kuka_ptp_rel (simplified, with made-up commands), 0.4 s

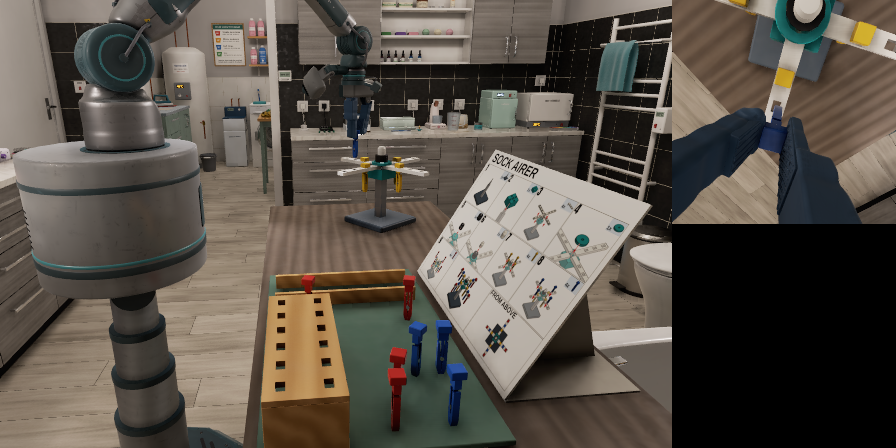R joints -11 43 87 0 50 -94, 641 118 249, 0 0 -100, -97 -25 0, 17. Torso joints 338. Base. Camera -20 -1060 413, 43 85 -31, 89 -46 -1

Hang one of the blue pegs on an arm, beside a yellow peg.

PTP_REL {A1 0.00, A2 2.28, A3 0.83, A4 0.07, A5 -3.74, A6 -0.08}
GRIP(0.0)
